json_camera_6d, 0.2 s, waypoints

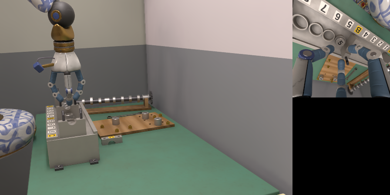R -243 1 940, -1 94 34, -31 -32 89, 35, tips 0 -26 147, 22 13 147, -22 13 146. Base. Camera 353, -4 -97 -22
{"arm": {"position": [-0.243, 0.001, 0.940], "rotation": [-0.950, 0.100, -0.296, -0.313, -0.324, 0.893], "gripper": 0.035, "thumb": [0.000, -0.026, 0.147], "index": [0.022, 0.013, 0.147], "middle": [-0.022, 0.013, 0.146]}, "base": [0.000, 0.000, 0.000]}

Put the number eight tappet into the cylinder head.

{"arm": {"position": [-0.233, -0.029, 0.950], "rotation": [-0.950, 0.098, -0.296, -0.312, -0.334, 0.890], "gripper": 0.036, "thumb": [0.000, -0.026, 0.147], "index": [0.022, 0.013, 0.147], "middle": [-0.021, 0.012, 0.146]}, "base": [0.000, 0.000, 0.000]}
